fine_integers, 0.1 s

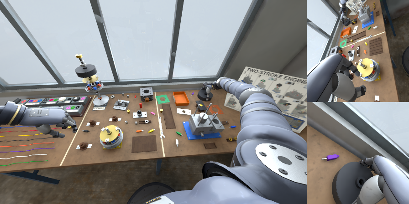R 559 -714 808, 0 0 -100, 91 -41 0, 96, tips 16 -17 121, 22 112 121, 3 109 124, -13 105 121, -28 102 104. L 440 191 1023, 0 0 -100, -13 99 0, 14, tips 15 -26 125, 15 -68 126, 6 -44 74, -10 -40 66, -22 -39 59. Base. Head -24 45. Camera 124 -33 1389, 65 -29 -71, -41 -91 0
55892,-71429,80848,-26367,-17058,-75,9600,1601,-1674,12082,2167,11229,12142,345,10873,12444,-1297,10525,12118,-2834,10179,10366,44026,19083,102328,-1969,31346,54,1421,1501,-2639,12460,1515,-6755,12552,620,-4364,7434,-965,-4016,6589,-2152,-3941,5946,0,0,0,-4197,7845

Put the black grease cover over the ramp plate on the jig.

55918,-70680,83520,-26063,-17514,-74,9600,1490,34,12478,2055,9833,12641,385,10225,12534,-1231,10048,12230,-2836,10184,10363,44030,19073,102342,-1970,31347,56,1397,1513,-2620,12463,1500,-6730,12545,650,-4309,7449,-968,-3977,6537,-2148,-3943,5937,3,0,5,-4194,7846
